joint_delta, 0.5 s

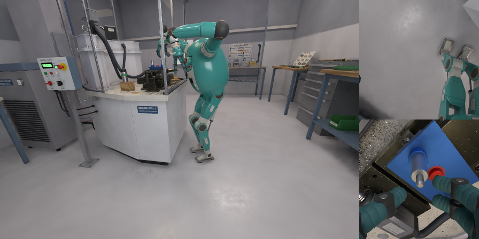R joints 132 71 -79 124 115 -102 58, 364 -182 1117, 13 -23 -96, 92 40 3, 27, tips 0 -22 145, 12 22 147, -12 22 146. L joints 53 102 -23 125 -71 101 -28, 322 374 1000, -15 7 -99, 28 -95 -11, 126, tips 0 75 145, 12 -74 147, -12 -74 147. Torso joints 446. Base. Camera 596 1422 1067, -22 -90 -37, -97 25 -4

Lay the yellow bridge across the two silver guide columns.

R513499509481515480491501t500500500i500500500m500500500
